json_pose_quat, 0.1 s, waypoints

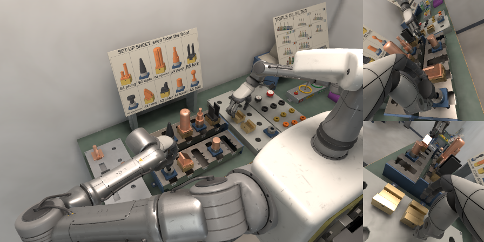R 596 -309 75, 0 0 -100, 0 100 0, 66, tips 12 9 134, 25 92 136, 7 92 135, -11 44 72. L 476 155 131, 0 0 -100, -42 91 0, 39, tips 14 -22 134, 26 -77 135, 6 -77 135, -11 -47 60. Base. Camera -81 415 975, 61 -35 -71, -50 -86 0
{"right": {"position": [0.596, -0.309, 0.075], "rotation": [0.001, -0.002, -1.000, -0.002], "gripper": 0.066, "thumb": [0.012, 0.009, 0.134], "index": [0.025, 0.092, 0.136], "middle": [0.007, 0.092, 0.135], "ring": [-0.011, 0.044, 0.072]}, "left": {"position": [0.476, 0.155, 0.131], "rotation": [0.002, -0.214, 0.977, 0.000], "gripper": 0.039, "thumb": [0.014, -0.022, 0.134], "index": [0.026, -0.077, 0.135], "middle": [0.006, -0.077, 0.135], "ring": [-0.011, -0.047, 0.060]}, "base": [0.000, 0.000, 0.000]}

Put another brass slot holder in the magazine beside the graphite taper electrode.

{"left": {"position": [0.477, 0.155, 0.132], "gripper": 0.024, "thumb": [0.015, -0.039, 0.131], "index": [0.025, -0.068, 0.133], "middle": [0.006, -0.071, 0.133]}, "base": [0.000, -0.001, -0.001]}
